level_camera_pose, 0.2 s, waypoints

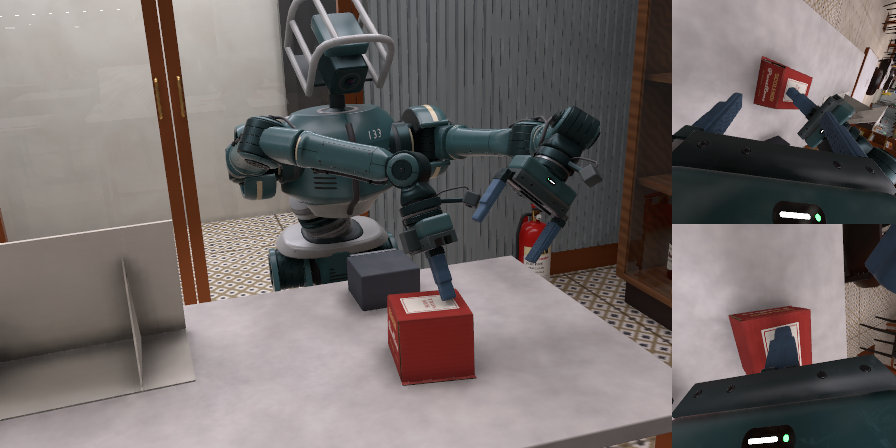R 153 453 972, 23 89 -39, 20 -44 -88, 0. L 255 372 1000, -60 73 -33, -75 -65 -9, 110. Base. Camera 571, -2 32 95, 100 6 0
R538613493523589461520456412000 L564593500440573467425435491110 B500500500

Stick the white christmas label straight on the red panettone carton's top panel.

hold
